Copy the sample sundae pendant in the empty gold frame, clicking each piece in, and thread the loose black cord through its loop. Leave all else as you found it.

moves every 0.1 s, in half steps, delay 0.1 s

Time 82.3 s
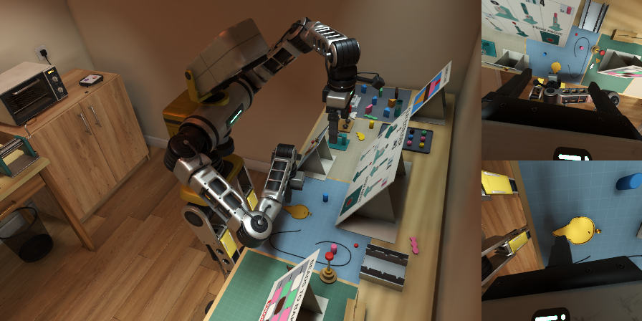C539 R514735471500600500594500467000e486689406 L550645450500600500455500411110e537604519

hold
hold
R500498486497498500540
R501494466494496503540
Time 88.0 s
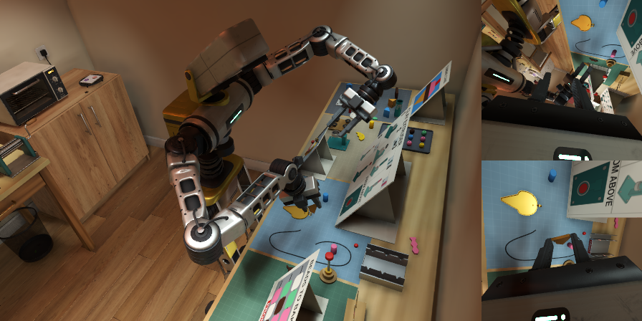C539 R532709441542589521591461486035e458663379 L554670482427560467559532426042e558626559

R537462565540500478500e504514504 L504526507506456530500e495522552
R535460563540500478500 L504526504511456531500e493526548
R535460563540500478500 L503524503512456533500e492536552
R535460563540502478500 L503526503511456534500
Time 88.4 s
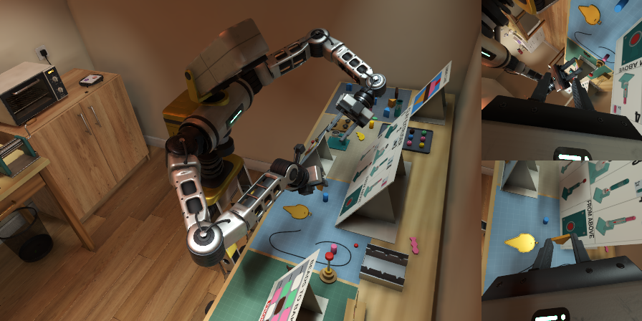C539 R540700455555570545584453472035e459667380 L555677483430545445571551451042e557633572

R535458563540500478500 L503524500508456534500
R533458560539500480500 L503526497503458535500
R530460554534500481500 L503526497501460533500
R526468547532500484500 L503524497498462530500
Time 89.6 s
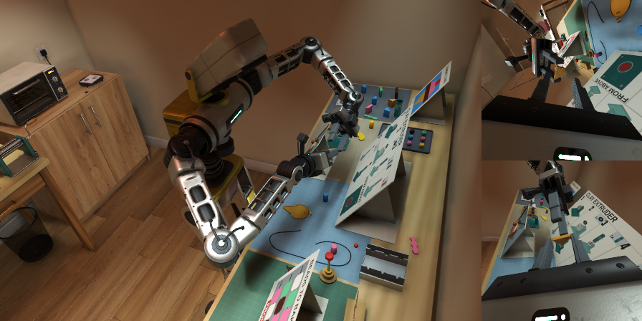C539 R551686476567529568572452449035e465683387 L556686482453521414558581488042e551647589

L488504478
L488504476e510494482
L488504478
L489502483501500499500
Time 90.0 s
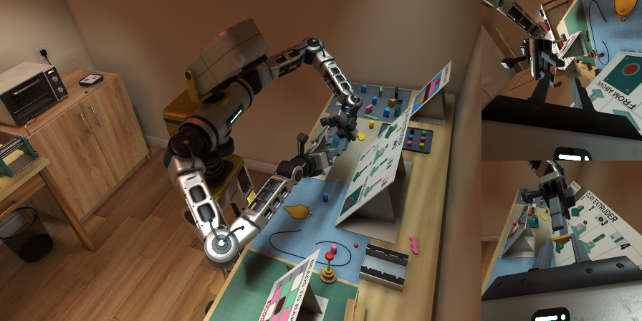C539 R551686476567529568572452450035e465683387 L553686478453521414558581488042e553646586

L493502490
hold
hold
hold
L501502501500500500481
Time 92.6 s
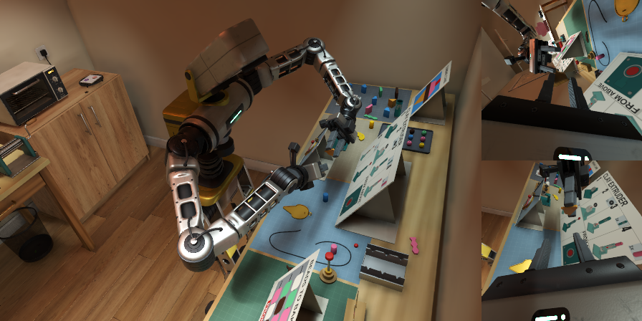C539 R537691460552551568583451473044e452670379 L552687476452522415559580488028e554646584

R448550428450468512500 L472526499516530482500
R449550427450468509500 L466532499517538478500e520484451
R449548427450468506500 L463536499519544474500
R454546425450468503500 L462538501518546472500
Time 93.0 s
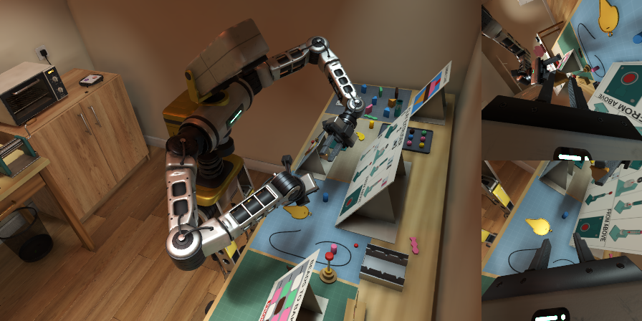C539 R526702444531577555589455512044e447665377 L546692476439537430565574483028e557643576

R454546425452468499500 L463538502515546469500
R456550425451468497500 L466536502512546469500
R462554426451468497500 L467536501509546469500
R471562426452468502500 L469536499505546468500
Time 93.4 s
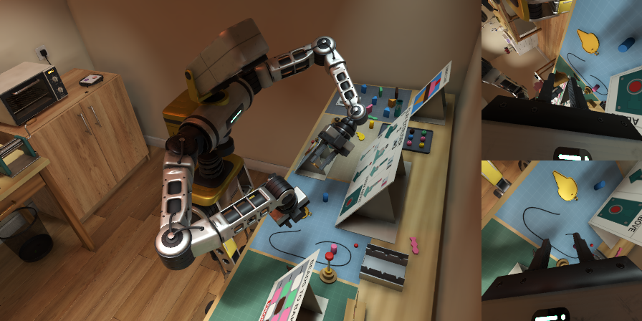C539 R516713427521593529581467548044e441663376 L538701476430558459571562466028e561638562

R475572424450470506500 L469536499502546468500e497472436
R482574434455474507500 L470536501501546466500e493470438
R488568450463480505500 L472536499498546466500e491476442
R494558467476486501500 L472534497494546467500e490478446
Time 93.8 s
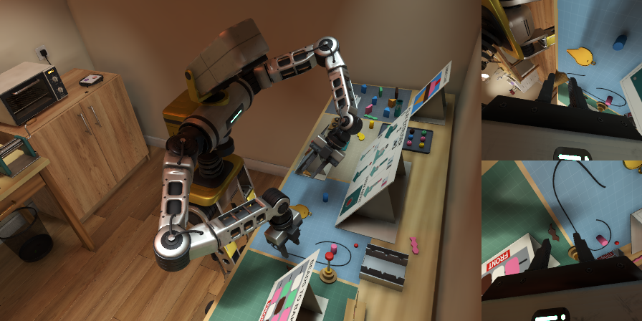C539 R510728411515599498567491574044e440665376 L531709476437576485568545442028e560632547

R498546486 L473534495489544469500e487478449
R499528496 L475534494488544470500
R500512500 L475534494485546470500
L475534494484546471500
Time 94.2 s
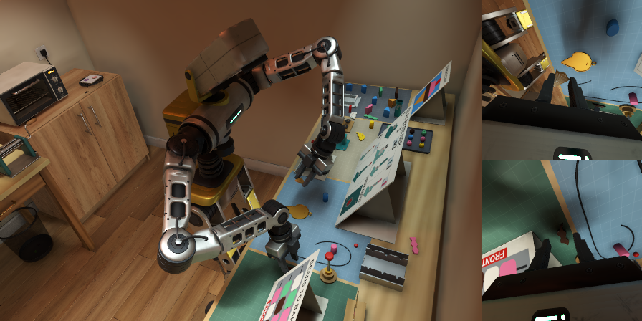C539 R509738407515598488562500578044e441668377 L526717475455589499552525418028e558628535

L476534492481546474500
R500498500 L478538491482544476500
L475544491488540473500
L475552491494536470500
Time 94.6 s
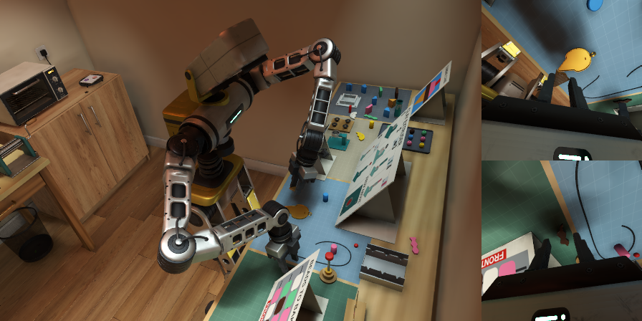C539 R509738407515598489562500578044e441668377 L520725473474597498523505403028e554625525

L476558492498534472500
L482552495499528476500e459516428
L489538494499520482500e483526459
L494522497497512489500e495522480
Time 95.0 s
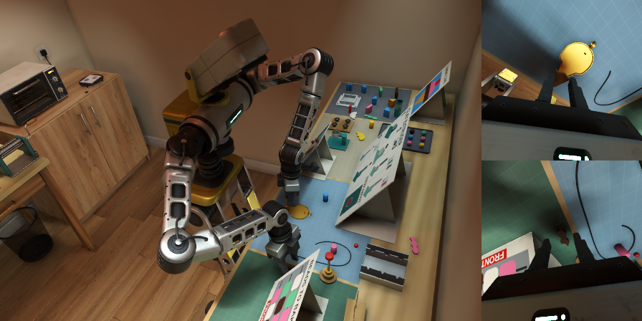C539 R509738407515598489562500578044e441668377 L515737472495600500498500400028e544624507

hold
hold
hold
L497508494e503514497
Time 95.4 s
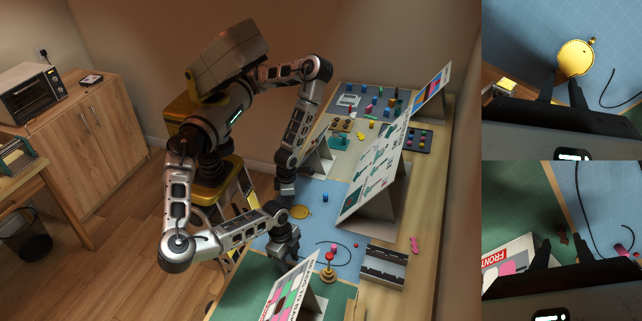C539 R509738407515598489562500578044e441668377 L514740471500600499492499400028e543627505

L496516490501502499500e504524493
L497518491e510530496
L500514497e508520500
L501508501e506510503
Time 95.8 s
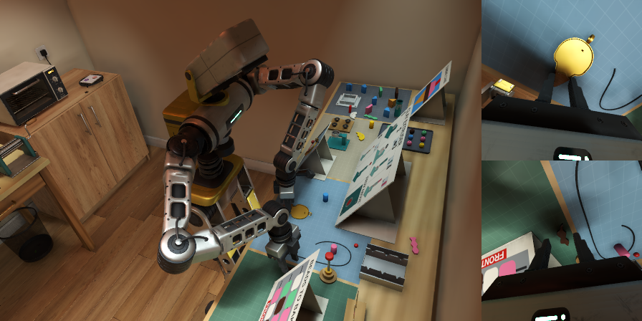C539 R509738407515598489562499578044e441668377 L514742470501600500491500400028e544632504

hold
L500500500
hold
L500500500500500500510
L500500500500500500505
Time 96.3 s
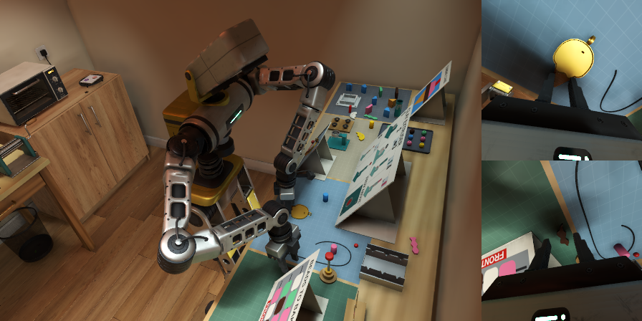C539 R509738407515598489562500578044e441668377 L514743470501600500492500400028e545633504

hold
L500500500
hold
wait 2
L500494500
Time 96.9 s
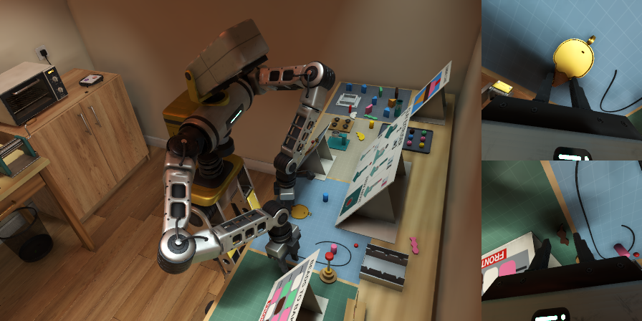C539 R509738407515598489562500578044e441668377 L514743470501600500492500400033e545633504

L499488501e512502513
L500488506e518508519
L501494507501500501500e515508516
L501498504
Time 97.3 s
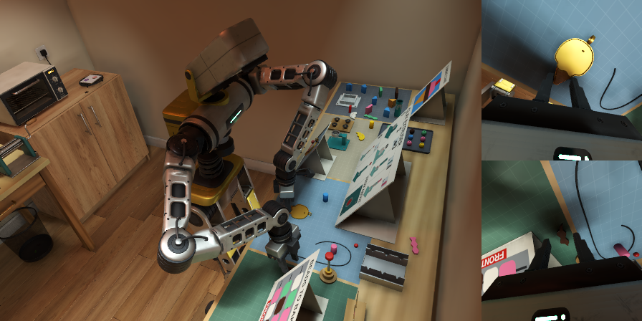C539 R509738407515598489562500578044e441668377 L514741471500600500492500400033e547633506

hold
L499500501
hold
L500500500500500500467
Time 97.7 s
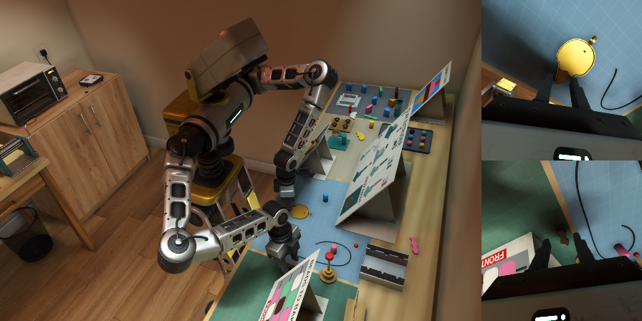C539 R509738407515598489562500578044e441668377 L514741471500600500492500400033e548634507

hold
hold
hold
hold
L500506500
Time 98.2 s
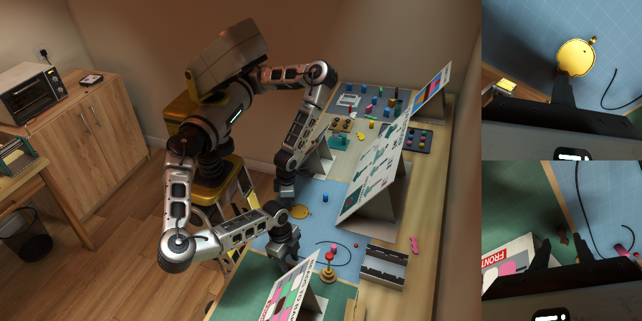C539 R509738407515598489562500578044e441668377 L514741471500600500492500400000e548634507

L500510500
L500508500
hold
hold
hold
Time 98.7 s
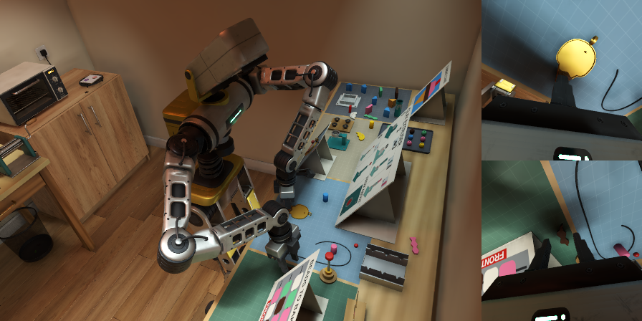C539 R509738407515598489562500578044e441668377 L514742471500600500492500400000e548635507

L501504501
L501512501
L501520501e508524503
L501528501500500500500e513536505
L501534501e510538502
L501534501e504534496
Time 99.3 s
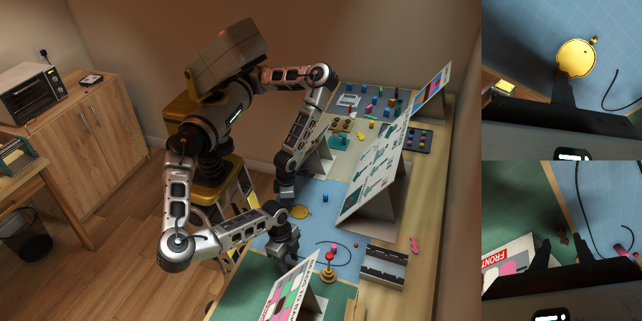C539 R509738407515598488562500578044e441668377 L514743471500600500492500400000e549637508

L500534500
R501500499 L501502499500500500510
L501502499500500500505
hold
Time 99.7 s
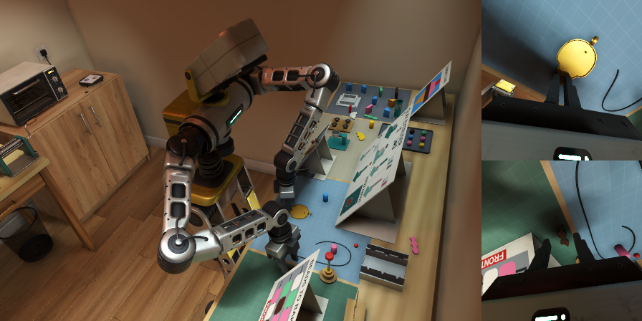C539 R509739407515598489562500578044e441668377 L514742471500600500492500400010e550638509

L500502500
hold
R501498499500500500490 L500496500
R499488496 L500482500
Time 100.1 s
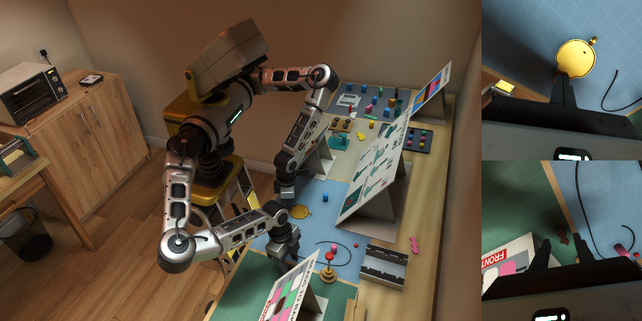C539 R509738407515598489562500578043e441668377 L514742471500600500492500400000e550638509

R497484494 L500460500
R497500494 L500436500
R499516496 L500428500
R497514497 L500442500
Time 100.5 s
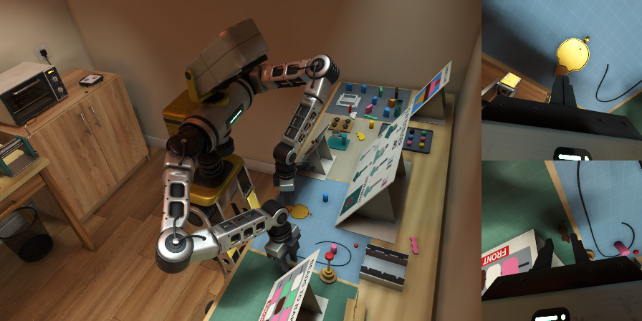C539 R509737406515598488562500578034e440667377 L514732471500600500492500400000e550632512

L500462500
R500502500 L500482500
hold
hold
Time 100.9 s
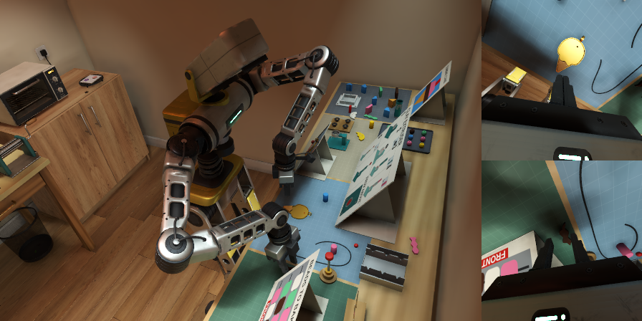C539 R509738406515598489562500578034e439668377 L514725471500600500491500400000e550626516

hold
R503510506
R504522510500502500500
R501528507
R500526503
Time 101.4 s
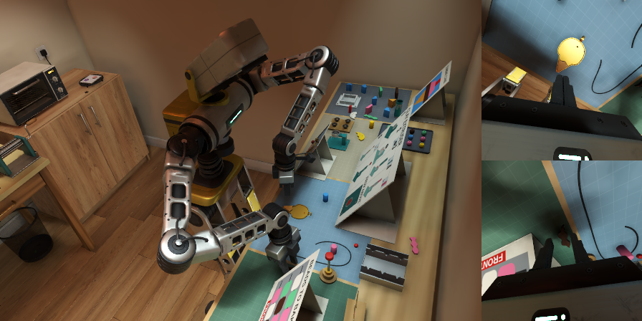C539 R509741407515598488563500578034e441669377 L514725471500600500491500400000e550627516

R500514500
hold
hold
R500502500500500500466
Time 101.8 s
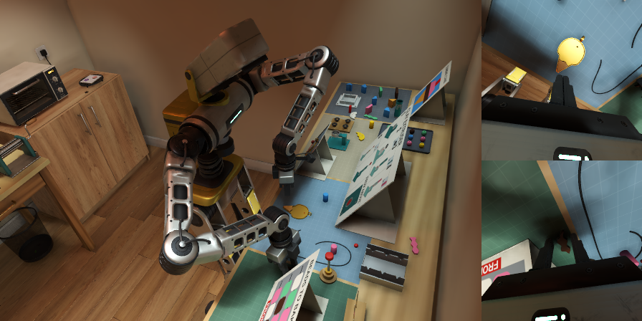C539 R509744407515598488563500578034e441671377 L514725471500600500492500400000e550627516

hold
R500500500
hold
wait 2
R501488504500502500500 L503484503
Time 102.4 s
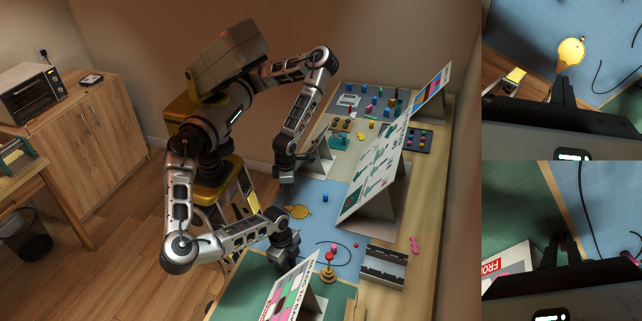C539 R509744407515598488563500578018e441671377 L514725471500600500491500400000e550627516

R502474514500508500500 L507466507
R508466540500528500500 L518446522e506462547
R513462565500548500500 L529432536e508456570
R516462584499558501500 L537420542e509456588
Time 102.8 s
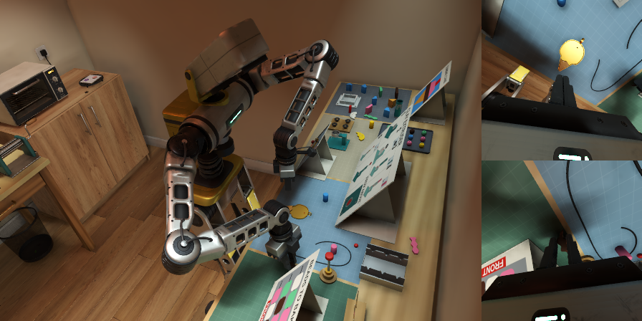C539 R510740411514598487571499571018e444671378 L516718473500600500492500400000e551622521

R516466590499564501500 L540416545e505462598
R518474594500566500500 L540414548e499470598
R518484597501566499500 L540416548501500501500e495476599
R517494599501566499500e599512558 L543420551e491484597
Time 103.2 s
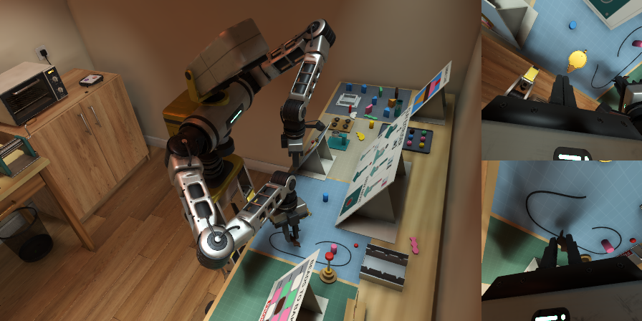C539 R513732431506598482595500531018e465677385 L524699483500600500492500400000e552613542

R517504599500566500500e600490562 L548428556e488494597
R517512599500566500500e593482566 L556442565e488506600
R516520598501564499500e580486570 L562458571e486520599
R516522592501562499500e562504571 L561476572e487530590
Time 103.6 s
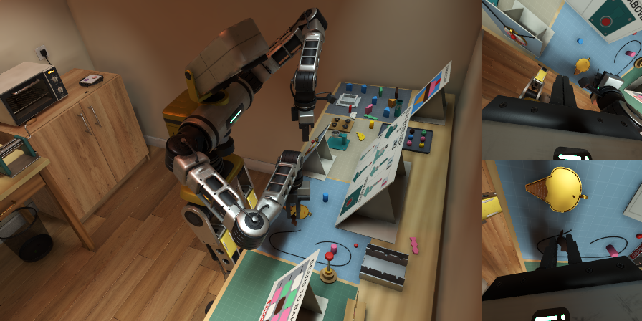C539 R517733453497598481598500482018e487677399 L535683496500600499491499400000e549612565

R515522582501554499500 L558490566e487534576
R510524554501536499500 L545498551e489526552
R504524524501518499500 L528500532
R501516507 L514500514
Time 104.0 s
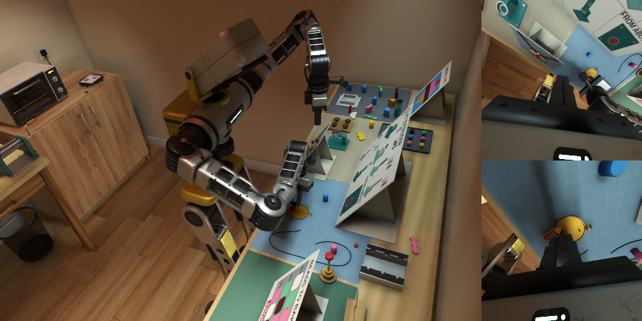C539 R520738470490598484584499446018e497680413 L547680510499600499491499400000e546619582

hold
hold
hold
R500506497
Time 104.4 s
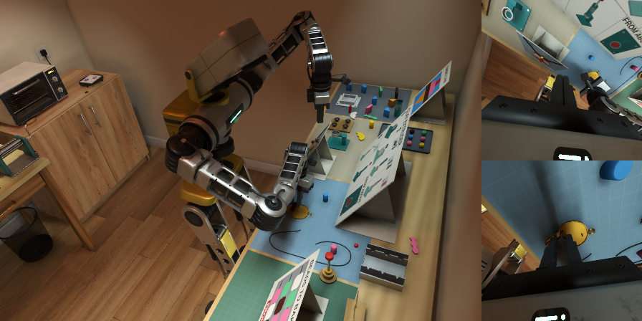C539 R520740471490598484583499444018e496682413 L549680512500600500491500400000e546620584

R501512499499498501500
R501514499
R500510500
hold
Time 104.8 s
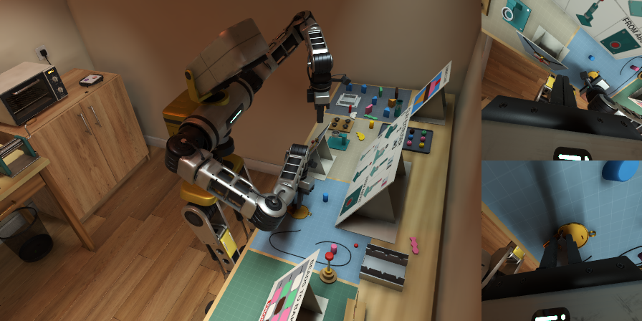C539 R520742471490598484583500445018e496682414 L549680512500600500492500400000e546620584

R499500501
hold
hold
hold
R500500500500500500510
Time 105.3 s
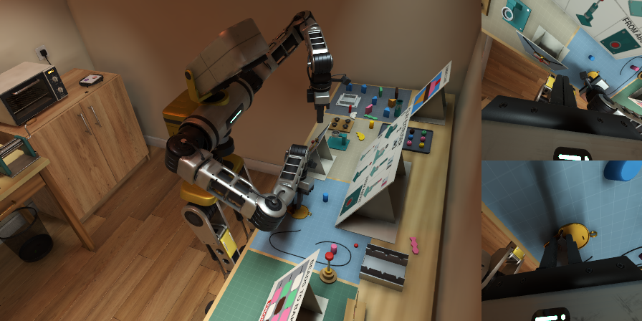C539 R520742471490598484583499445018e496683414 L549680512500600500492500400000e546620584

R500500500500500500505
hold
hold
R499498499503500500500
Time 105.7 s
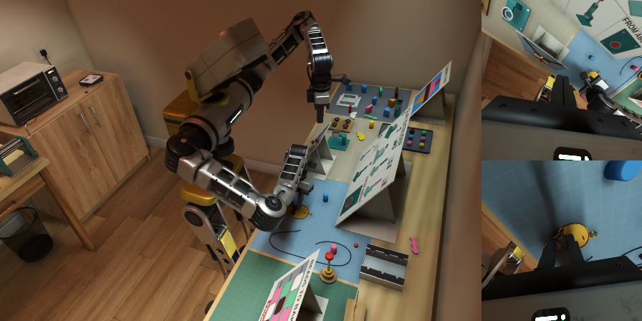C539 R520742471490598484583499445023e496683414 L549680512500600500492500400000e546620584

R500494497506500497500
R497494494512500492500
R495498491519500488500
R493500490519500488500
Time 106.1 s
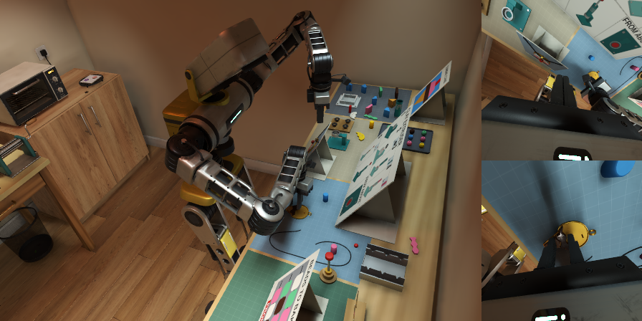C539 R520741470494599490583500445023e494682411 L549680512500600500492500400000e546620584

R497498491513500490500
R499498496509500495500
hold
hold
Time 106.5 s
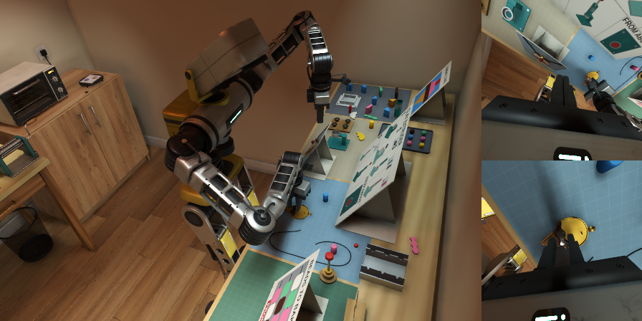C539 R519741468500600500583500445023e488683404 L549680512500600500492500400000e546620584

hold
R500500500500500500477
hold
hold
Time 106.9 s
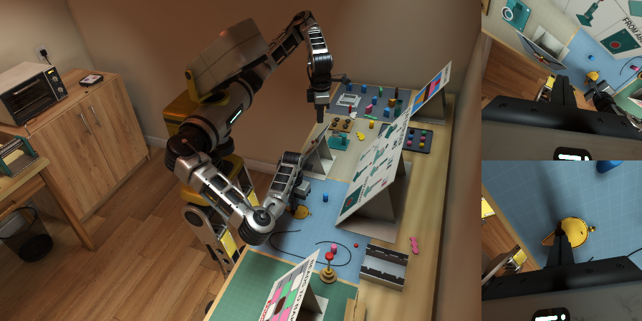C539 R519741468500600500583500445000e488683403 L549680512500600500492500400000e546620584

hold
R500504500
R500512500
R500512500
hold
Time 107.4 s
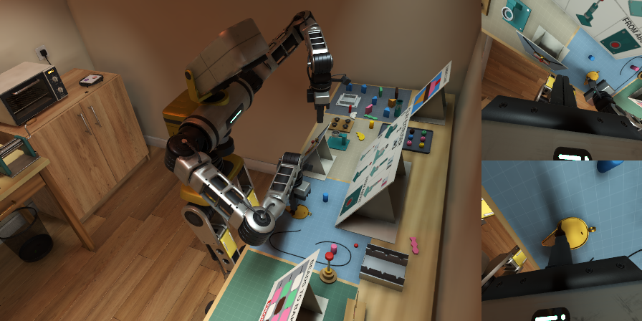C539 R519742468500600500583500445000e488684403 L549680512500600500492500400000e546620584

hold
R500504500 L500502500
hold
R500512500 L500500500
R500520500
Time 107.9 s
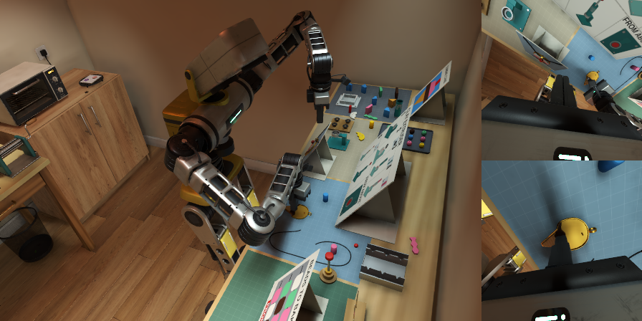C539 R519742468500600500583500445000e488684404 L549680512500600500492500400000e546620584

R500528500
R500534500
R501534501
hold
